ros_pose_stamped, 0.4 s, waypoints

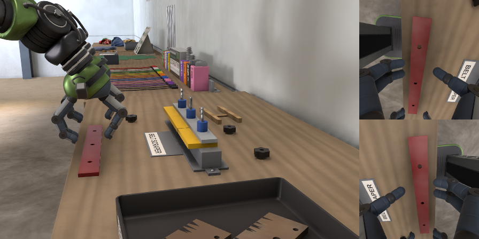R 256 -120 45, 1 0 -100, -100 -1 -1, 52, tips 0 -35 132, 12 34 133, -12 34 133. L 256 36 47, 0 0 -100, 100 1 0, 52, tips 0 35 132, 12 -34 133, -12 -34 133. Base. Camera 307 -892 280, 16 95 -25, 98 -17 -1
right_pose: {position: {x: 0.2563, y: -0.1202, z: 0.0454}, orientation: {x: -0.711, y: 0.703, z: -0.002, w: 0.003}}
right_gripper: {position: 0.0520}
right_thumb: {thumb_x: 0.0000, thumb_y: -0.0351, thumb_z: 0.1321}
right_index: {index_x: 0.0115, index_y: 0.0339, index_z: 0.1334}
right_middle: {middle_x: -0.0115, middle_y: 0.0341, middle_z: 0.1333}
left_pose: {position: {x: 0.2556, y: 0.0361, z: 0.0470}, orientation: {x: -0.704, y: -0.710, z: -0.003, w: 0.000}}
left_gripper: {position: 0.0515}
left_thumb: {thumb_x: 0.0000, thumb_y: 0.0348, thumb_z: 0.1319}
left_index: {index_x: 0.0115, index_y: -0.0339, index_z: 0.1334}
left_middle: {middle_x: -0.0115, middle_y: -0.0338, middle_z: 0.1333}
base: {forward: 0.0000, left: 0.0000, turn_left: 0.000}

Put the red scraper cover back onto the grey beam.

right_pose: {position: {x: 0.2528, y: -0.1192, z: 0.0101}, orientation: {x: -0.705, y: 0.709, z: 0.002, w: 0.001}}
right_thumb: {thumb_x: 0.0000, thumb_y: -0.0353, thumb_z: 0.1321}
right_index: {index_x: 0.0115, index_y: 0.0340, index_z: 0.1338}
right_middle: {middle_x: -0.0115, middle_y: 0.0339, middle_z: 0.1337}
left_pose: {position: {x: 0.2540, y: 0.0354, z: 0.0119}, orientation: {x: -0.704, y: -0.710, z: -0.002, w: 0.000}}
left_gripper: {position: 0.0522}
left_thumb: {thumb_x: 0.0000, thumb_y: 0.0354, thumb_z: 0.1320}
left_index: {index_x: 0.0115, index_y: -0.0342, index_z: 0.1338}
left_middle: {middle_x: -0.0115, middle_y: -0.0342, middle_z: 0.1337}
base: {forward: 0.0001, left: 0.0000, turn_left: 0.000}
